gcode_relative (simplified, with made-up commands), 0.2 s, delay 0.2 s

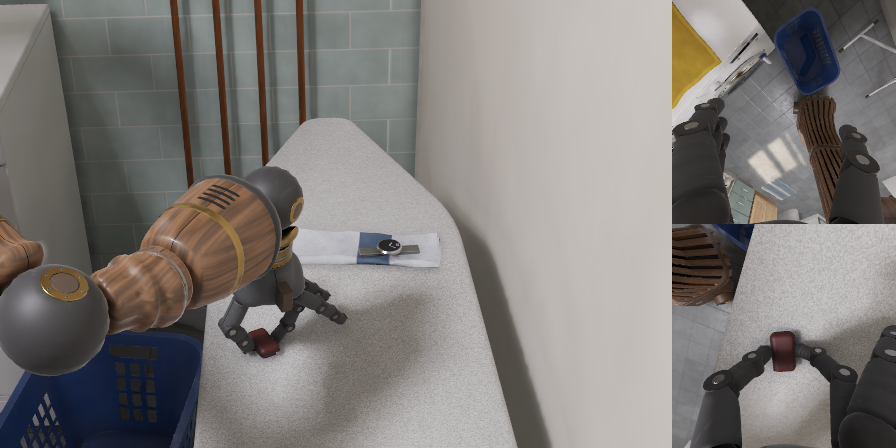R 420 -472 898, 5 17 -98, 95 -31 0, 25, tips 0 -23 146, 23 103 129, 0 20 147, -23 102 129. L 435 370 1169, 0 0 -100, 0 -100 0, 126, tips 0 76 145, 23 -74 147, 0 -74 147, -23 -74 147. Camera -299 -1264 1755, 62 57 -54, 67 -74 -1

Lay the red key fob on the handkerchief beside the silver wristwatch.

T1 G91 G1 X-0.5 Y0.0 Z0.2 A0.0 B0.0 C0.1 S8.2
T1 M100 (thumb) 0.0 2.5 -0.9
T1 M100 (index) 0.0 -4.2 3.1
T1 M100 (middle) 0.0 -4.0 -1.9
T1 M100 (ring) 0.0 -1.1 1.0
T2 G91 G1 X-2.5 Y1.3 Z0.2
